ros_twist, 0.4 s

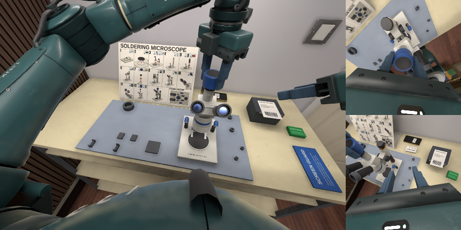R 413 -226 1156, 61 36 -71, 51 -86 0, 48. L 440 -36 1156, 0 0 -100, -75 -66 0, 47. Base. Head 10 46. Camera 109 14 1346, 68 12 -72, 17 -99 0

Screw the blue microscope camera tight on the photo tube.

right_twist: {linear: {x: 0.000, y: 0.000, z: 0.000}, angular: {x: 0.00, y: 0.00, z: 0.00}}
right_gripper: {position: 0.048}
left_twist: {linear: {x: 0.000, y: 0.000, z: 0.000}, angular: {x: 0.00, y: 0.00, z: -0.01}}
left_gripper: {position: 0.071}
cmd_vel: {linear: {x: 0.000, y: 0.000}, angular: {z: 0.000}}
head: {pan: 0.00, tilt: 0.00}
